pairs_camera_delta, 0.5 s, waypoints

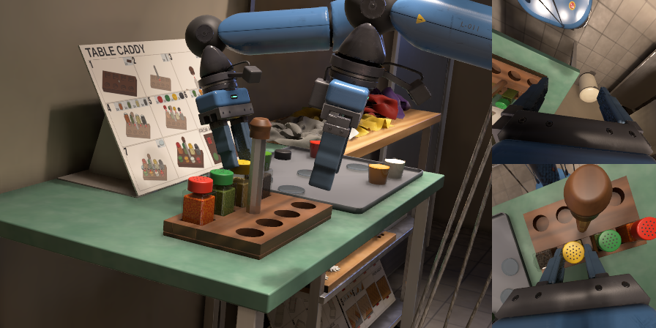R -13 -7 1432, 25 97 -2, -59 14 -79, 39. L 107 8 1091, -25 94 25, -20 20 -96, 94. Base. Camera 422, 8 -97 -23

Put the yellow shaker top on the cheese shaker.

R: position x=+6 y=+3 z=+3 rotation rx=-5.1 ry=+60.3 rz=+14.2 grip=-6 | L: position x=+0 y=+0 z=+0 | base forward=+0 left=+0 turn_left=+0.0
